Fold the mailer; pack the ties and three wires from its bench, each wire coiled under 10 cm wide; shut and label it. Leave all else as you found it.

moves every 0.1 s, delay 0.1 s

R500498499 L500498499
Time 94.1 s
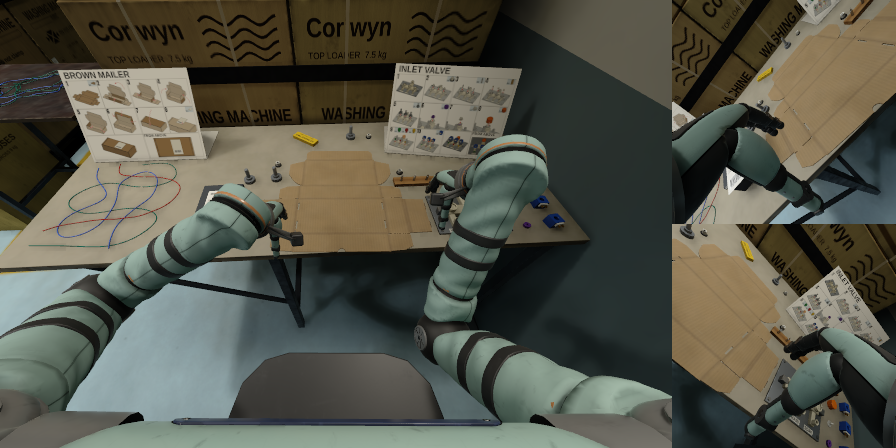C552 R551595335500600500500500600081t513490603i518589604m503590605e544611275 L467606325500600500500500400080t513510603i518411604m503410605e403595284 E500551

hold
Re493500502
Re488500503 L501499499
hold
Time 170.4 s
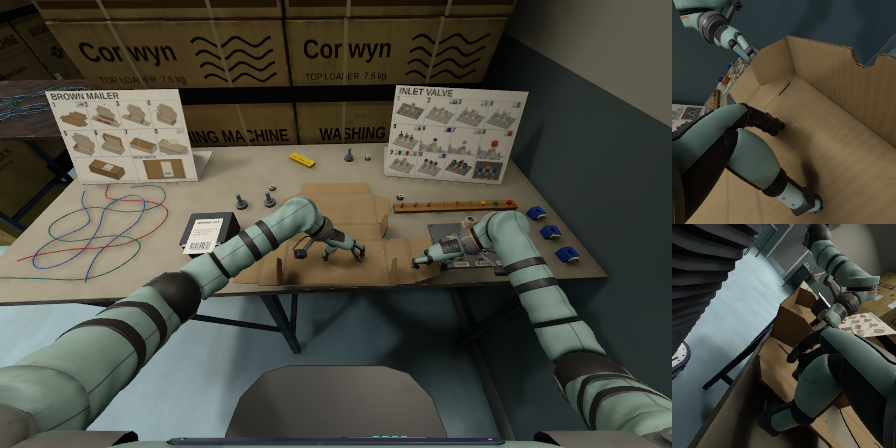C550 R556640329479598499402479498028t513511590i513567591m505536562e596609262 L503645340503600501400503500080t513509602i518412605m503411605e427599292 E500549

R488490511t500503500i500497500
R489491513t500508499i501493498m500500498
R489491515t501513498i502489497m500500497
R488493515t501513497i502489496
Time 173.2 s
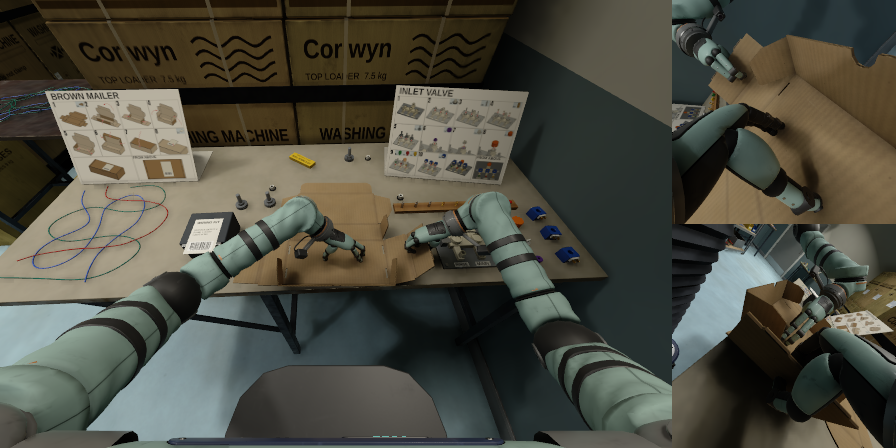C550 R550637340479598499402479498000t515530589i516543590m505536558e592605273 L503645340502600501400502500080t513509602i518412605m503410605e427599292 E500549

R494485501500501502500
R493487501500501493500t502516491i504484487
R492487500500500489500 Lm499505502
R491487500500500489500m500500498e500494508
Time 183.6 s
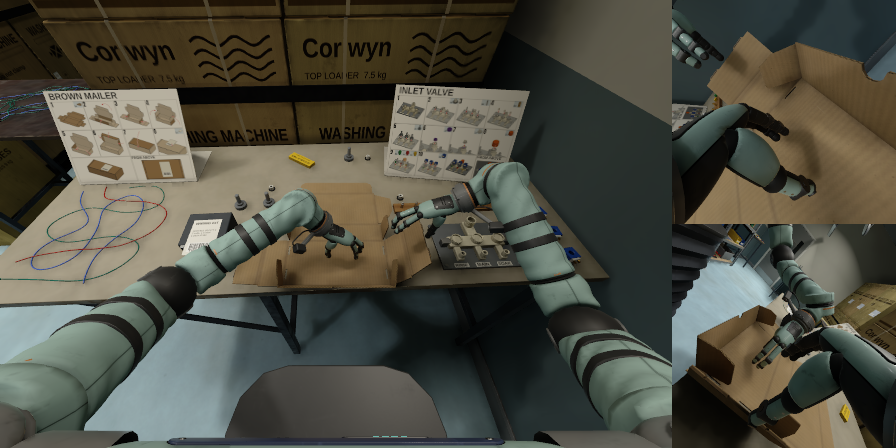C551 R544614339471596499404471498073t513498605i517581606m504587605e596600275 L501638339500600499400500500059t513495605i518425606m503422605e424596292 E500549

R495498498501500500500t500495499i500504499m500502500 L486467503498500500500t500489500i500511500m500512500
R478494500506501497500t500491498i501507498m500505500 L481473509t500489500i500513500m500512500
R458490501511502494500 L476481514498500500500t500497500i500512500m500506500
R448496500513502492500e471514506 L473487517t500497500i500505500m500505500
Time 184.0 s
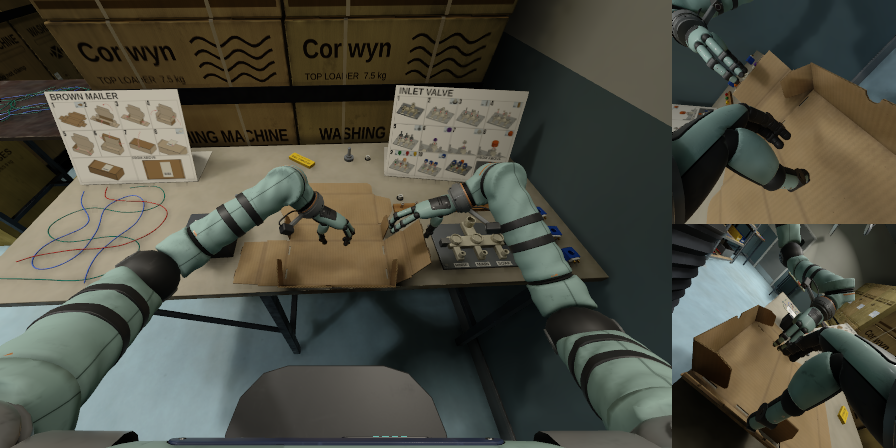C551 R540613339473596503404473498081t513493604i517586605m504587605e594601276 L496625341500600498400500500036t513484605i518434605m503436606e418589297 E500549

R446504499514502492500e465517504 L471491517498500500500t500501500i499500500m500501500
R447508498514502493500e464517501 L470493517t501488498i499506499m500505499
R449511498514502493500e462515499 L471494518499499500500t500498500i500502500m500501500
R453518501514502493500e461515496 L472494518t500493498i500505499m500503499
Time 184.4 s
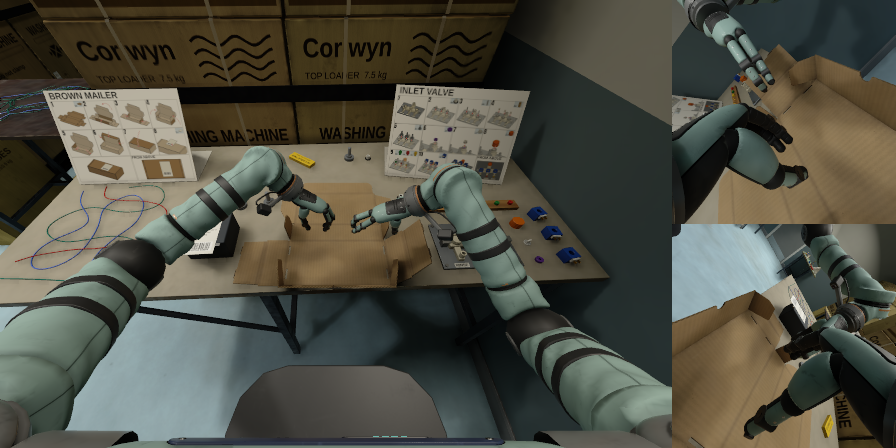C551 R518614340485596522401485497081t513490603i518589604m504590605e581607278 L484620349500600495400500500028t513481605i517440605m503441605e415584298 E500549

R458526505514502492500e465513493 L472494518499500500500t499503500i500499500m500499500
R466535510513502493500e478507496 L472495518
R474541514511501494500e491501500 L473496519499500501500i500498501
R480544516507501497500e495497506 L476502519499500501500t500502501
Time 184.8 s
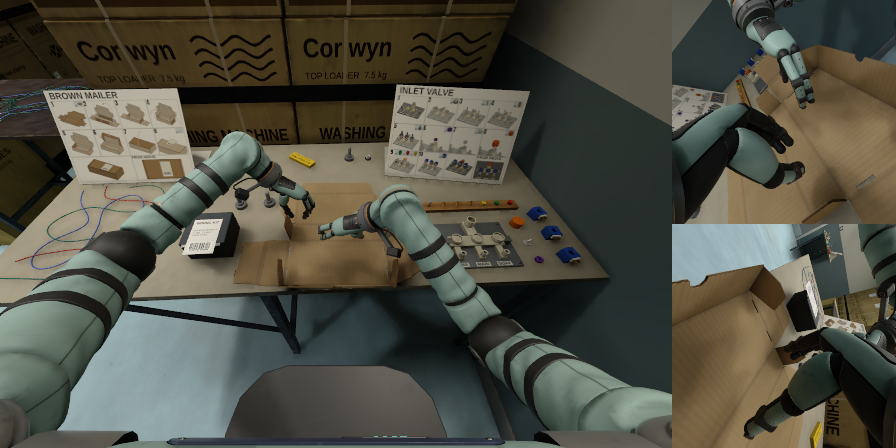C551 R500625344496591541400497498081t513490603i518589604m504590605e568611276 L471618357501600493400501499023t513478604i517443605m503442605e413580300 E500549

R484542515503500499500e497493511 L480509519
R492531510e498494508 L488519517499499501500
R499519504 L497525512
R501513501 L501516505
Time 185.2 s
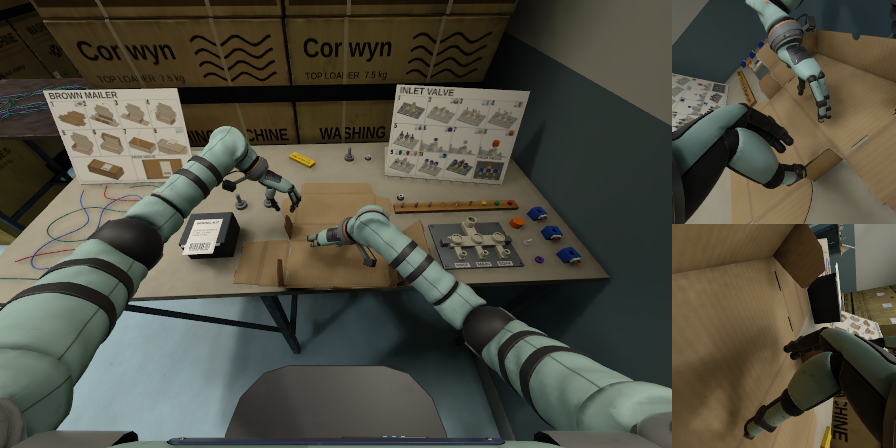C551 R493642350500589547400501498081t513489603i518589604m504590605e566609279 L462623366500600491400500499026t513480605i517441606m503441605e418577303 E500549

R502510500
R502509500 L501499499500500500500
Ri502498501
Ri503497501
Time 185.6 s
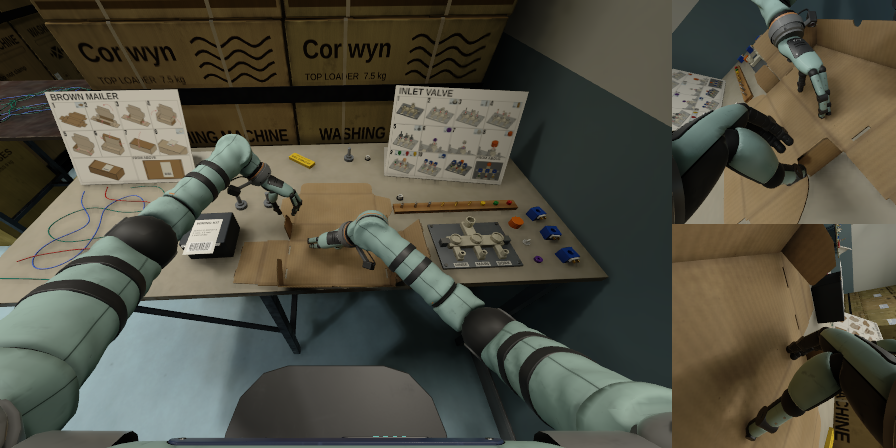C550 R493645351498588547400499498081t511489603i515591603m504590605e565610280 L462627368500600491400500498026t513480605i517441606m503441605e422577305 E500549

Rt503500500 L500500501
L500501500
Rt504501501i504496502 L499510500
L499520500
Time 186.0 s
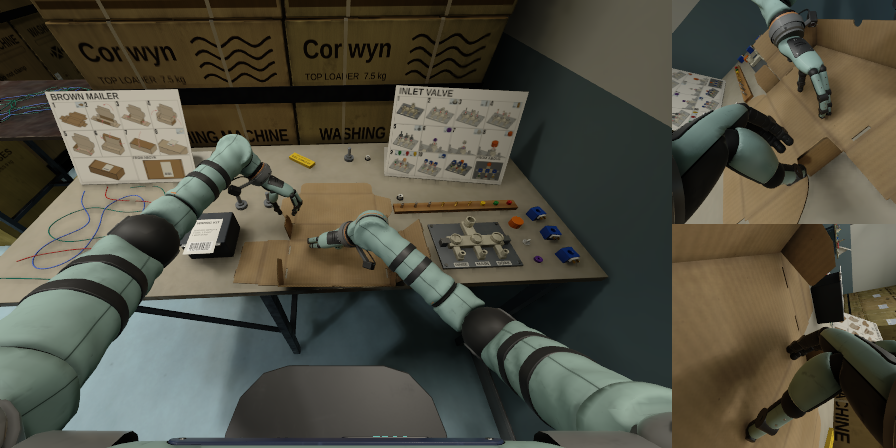C550 R493645351498588547400498498081t511488603i515591603m504590605e565610280 L462628368500600491400500498026t513480605i517441606m503441605e422577305 E500549

Ri505495502 L500524499
Rt504501501 L500522499
Rt505502501i505495502 L500513500501501501500
Ri506495502
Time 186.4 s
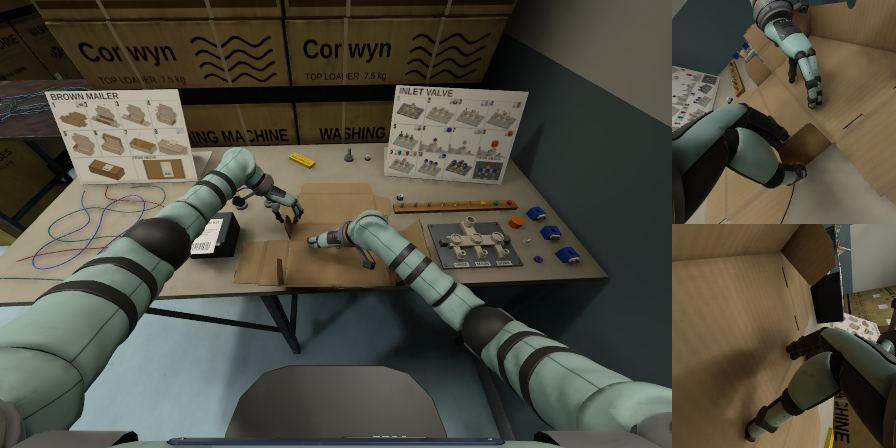C550 R493645351497588547400498498081t512489603i516591603m504590605e565610280 L462638368500600490400500498026t513480605i517441606m503441605e427579305 E500549

Ri506494502 L500499500500500500500
Lt500496500i500504500m500502500
Ri506493502 Lt500494500i500506500m500505500
Rt505502501 Lt500494500i500506500
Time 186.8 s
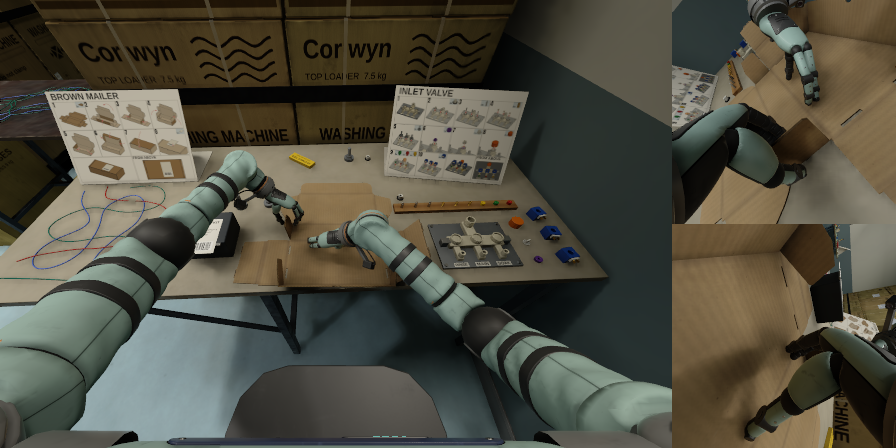C550 R493645351497588547400498498081t512489603i516591603m504590605e565610280 L462639368500600491400500499025t513479605i517442606m503442605e428579305 E500549

Lt500495500i500506500m500505500
Rt505503501i506492503 Lt500495500i500506500m500505500
Lt500495500i500507500m500505500
Ri506491503 Lt500495500i500507500m500505500
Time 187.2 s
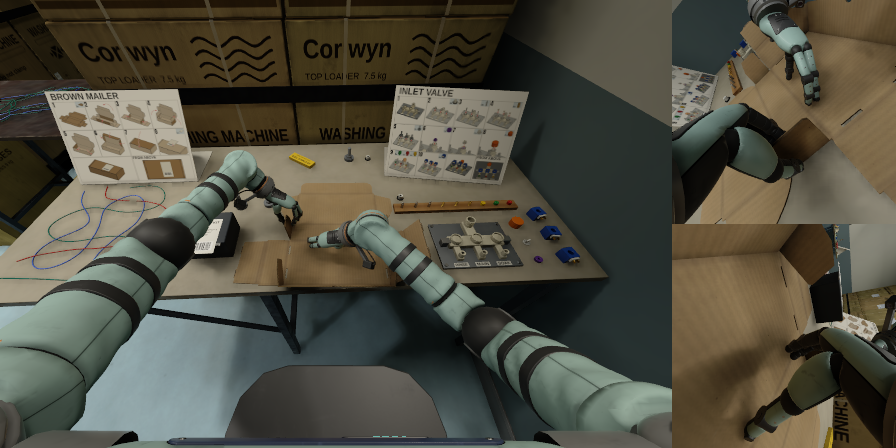C550 R493645351497588547400498498081t512488603i517591603m504590605e565610280 L462639368500600491400500499011t513473605i517450606m503448605e428579305 E500549

Lt500495500i500507499m500505500
Ri506491502 Lt500495500m500505500
Rt505504502i506490503 Lt500499499i500503499m500505500
Rt505505502i506489503 Lt500493497i500505498m500501499
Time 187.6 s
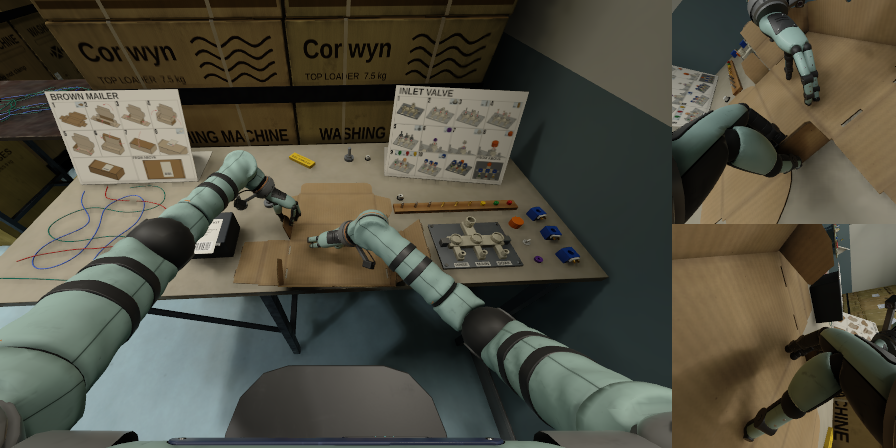C550 R493645352497588547400498498081t513488603i517591603m504590605e565610280 L462639368500600491400500499001t513469605i518456606m503454605e428579305 E500549

Ri506488503 Lt501482493i499512495m501504497
Ri506487504 Lt503472487i498518491m501507495
Ri506485504 Lt504470485i498521490m501508496
Ri506484504 L500498499501500500500i498521489m500508496
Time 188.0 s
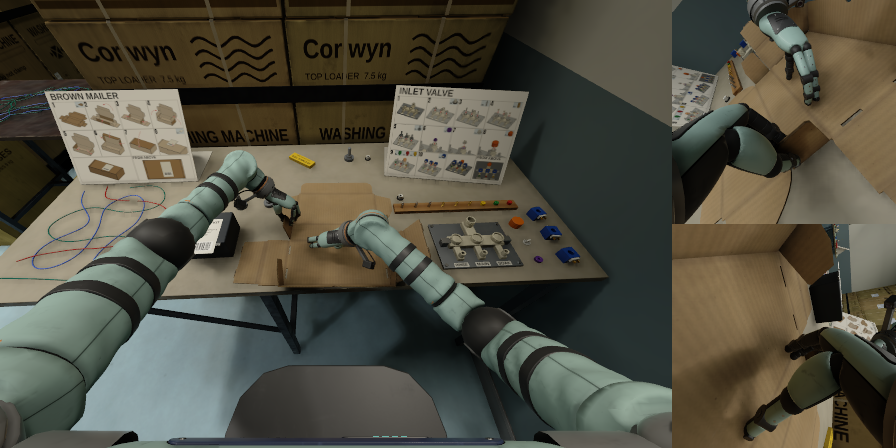C550 R493645352497588547400497498081t513489603i517590604m504590605e565610280 L462639368500600491400500499000t513466604i518456606m504455604e428579305 E500549

Rt504505502i506483504 L499495496506500500500t504472485
L499491491511500500500
Rt504506502 L499489486514500500500i498521489
L500490484516500500500
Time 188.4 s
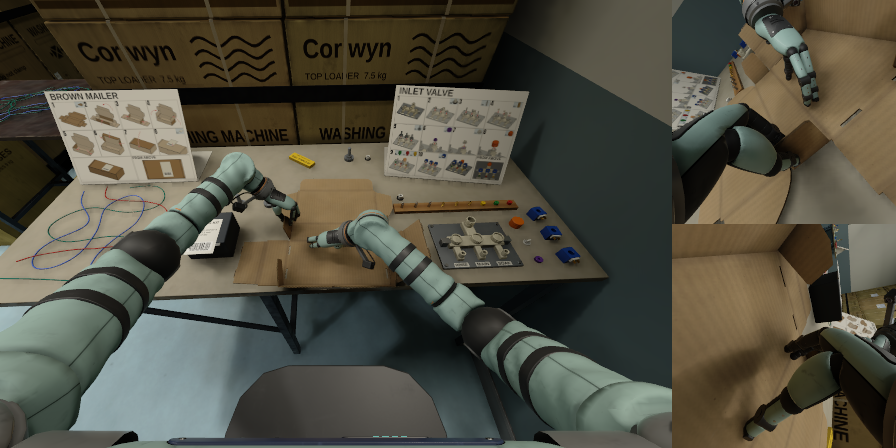C551 R492645351497588547400497498081t513489603i518590604m504590605e565610279 L462637366500600500400500499000t513466604i517456606m503455605e419584300 E500549

L500491482516500500500
Rt503506502i503484503 L500492481516500500500
L501494481516501500500
Rt502506502 L501496481515501499500
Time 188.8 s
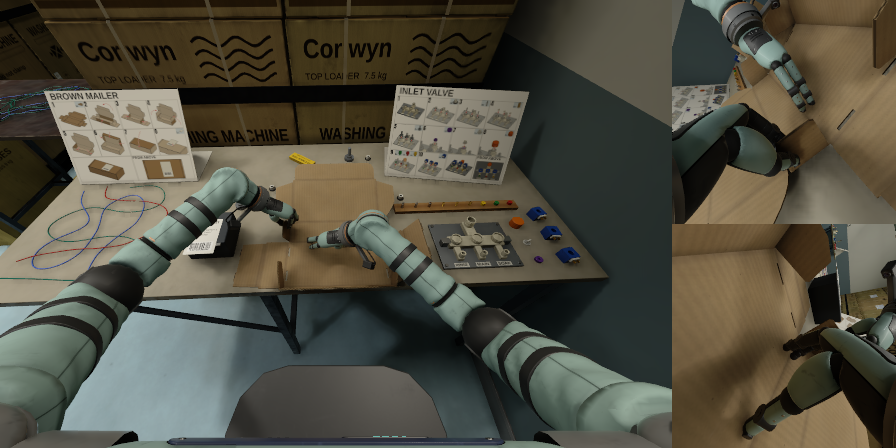C550 R492645351496588547400497498081t514489603i521590604m504590605e565610279 L462634360499597524400499498000t512466604i518456606m503456604e405592289 E500549

Ri501483504 L501499481514501499500
L500502482513500500500
Rt501506502i500483504 L501504482513500500500
L501507483513500500500
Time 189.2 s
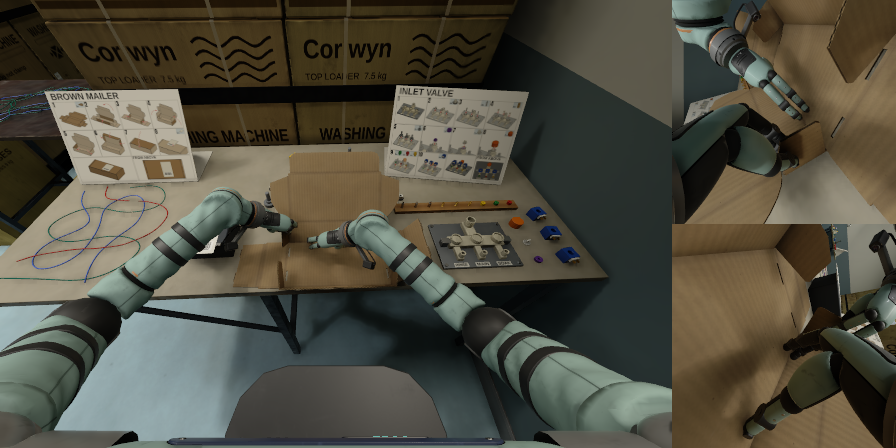C550 R492645351496588547400497498081t514489603i520590604m504590605e565610280 L462633354499589545400500499000t511466604i518457606m503456604e398598278 E500549

Ri500483504 L500509484513500501500
L500510486512501501500t508472485m501507497
Ri500483504 L500508492507501500500
L500506497502500500500
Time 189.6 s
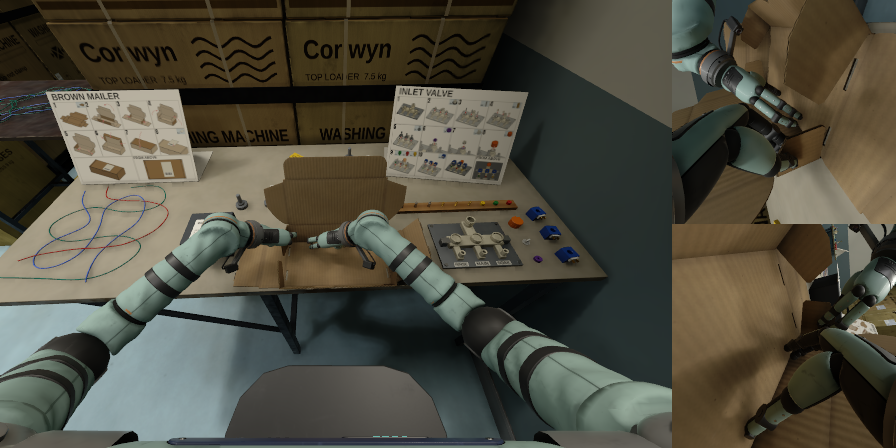C550 R492645352496588547400497498081t513490603i519590604m504590605e565610281 L463635349499578563400500499000t510466604i518457606m503456604e396604267 E500549

hold
Rt503504501 Lt509472485
R503508503
R502503503
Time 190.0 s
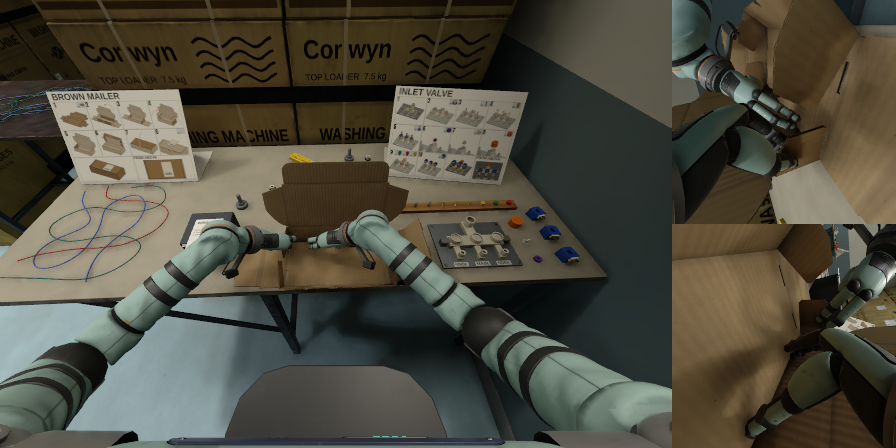C550 R492645351496588547400497497081t512490603i518590604m504590605e565610281 L463635348500576565400500499000t510466604i518457606m504456604e396605265 E500549

R502496501
R502484494 Lt510472485i497521489
R502472486t499498500i500492501
R504465479499501499500t498496499i499509498
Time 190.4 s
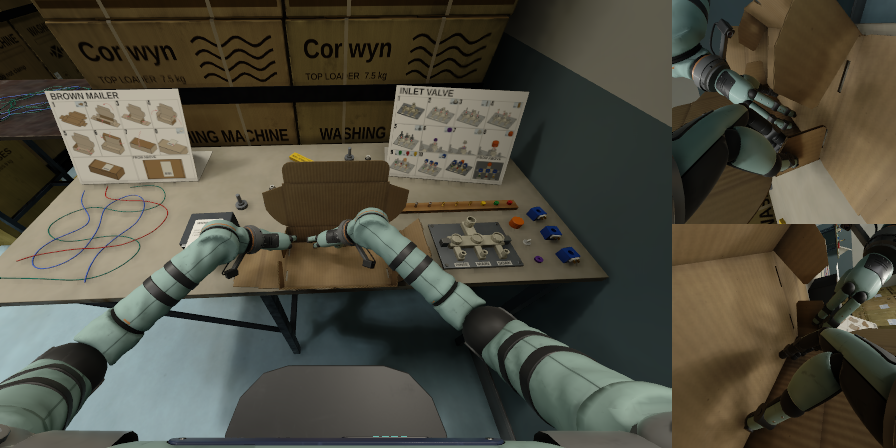C551 R493642350498588547400499498077t515494604i519576607m504590605e566609280 L463635348500576565400500499000t511466604i518457606m504456604e396605264 E500549

R507463473498501500500i499514497 L500504499
R507464470497500500500i499513497
R506468468497500499500
R503479463497500499500i500503499e507505491 Lt511471484i497522488
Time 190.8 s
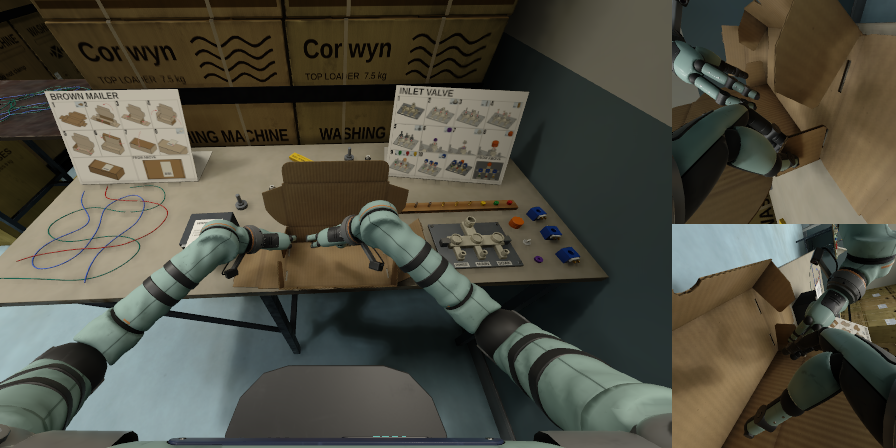C550 R494626339499589545400499499081t513490603i518586605m504590605e571609279 L463635348500576565400500499000t511466604i518457606m504456604e396605264 E500549

R500491457497500500500e504510483
R498499454497500500500e503512480
R497504455497500500500e502512478
R495514461497500500500
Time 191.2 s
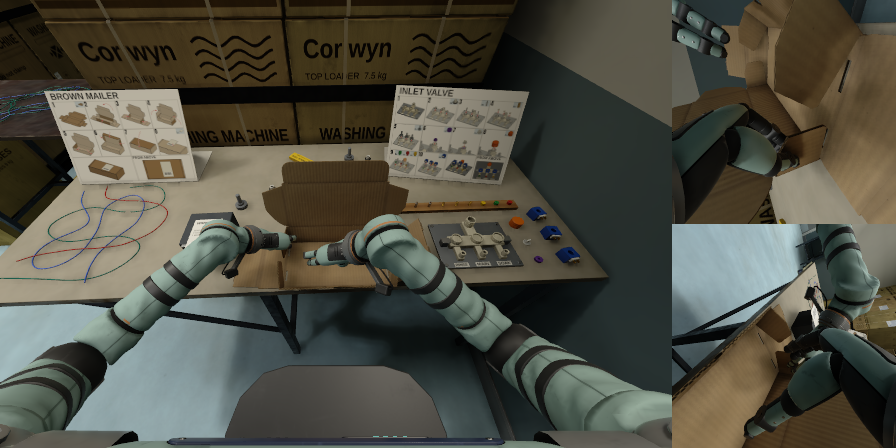C550 R495621321499591542400500499081t513490603i518589604m504590605e574613272 L463635348500576565400500499000t512466604i518457606m504456604e396605264 E500549

R494525470496500500500
R494535485
R494539498498500500500
R496524506498500500500
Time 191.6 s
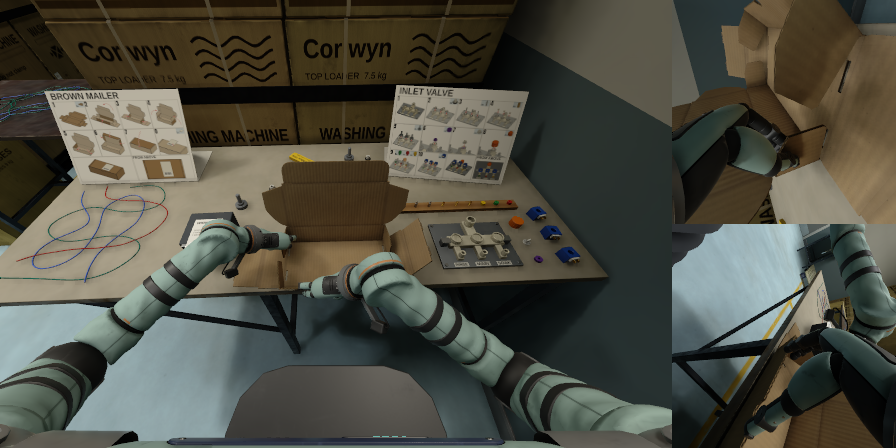C550 R492632309499592539400500499081t513490603i518589604m504590605e574618262 L463635348500576565400500499000t512466604i518457606m504456604e396605264 E500549

R500515515m499500502
R499502517 Lt509471484m499505498
R500498514m501498501 L500503501500500500500
R501496511i498500500e496498507 L500506498506500500500
